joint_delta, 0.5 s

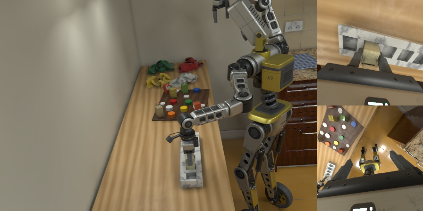R joints 155 9 -124 54 151 -115 39, 390 -103 519, 0 0 -100, 0 -100 0, 110. L joints 97 135 -95 71 -95 89 -20, -38 712 81, -1 0 -100, 69 -72 0, 43. Torso joints 472. Base. Camera -892 1531 974, 70 -56 -45, -67 -74 -13

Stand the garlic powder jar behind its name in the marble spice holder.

R499497500496500499500500 L511498479493500483495490 B500500500
